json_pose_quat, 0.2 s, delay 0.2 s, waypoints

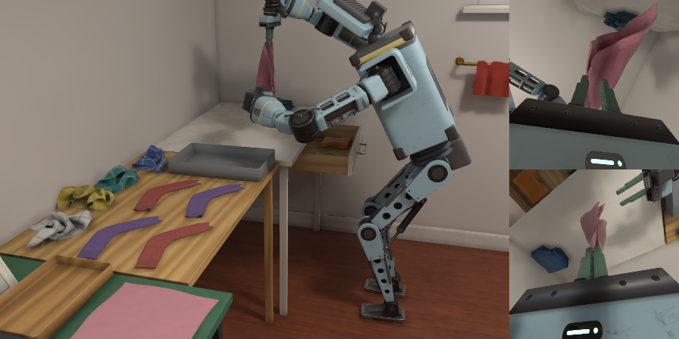R 597 -104 1208, 7 -2 -100, 30 95 1, 3. L 578 16 1005, -2 -100 -4, 100 -2 1, 23. Base. Camera -17 2142 1489, 28 -89 -36, -96 -29 -2
{"right": {"position": [0.597, -0.104, 1.208], "rotation": [0.036, 0.150, 0.988, -0.003], "gripper": 0.003}, "left": {"position": [0.578, 0.016, 1.005], "rotation": [0.487, 0.518, 0.503, -0.492], "gripper": 0.023}, "base": [0.000, 0.000, 0.000]}

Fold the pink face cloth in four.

{"right": {"position": [0.598, -0.104, 1.209], "rotation": [0.037, 0.144, 0.989, -0.002], "gripper": 0.002}, "left": {"position": [0.571, -0.016, 1.005], "rotation": [0.485, 0.516, 0.506, -0.493]}}
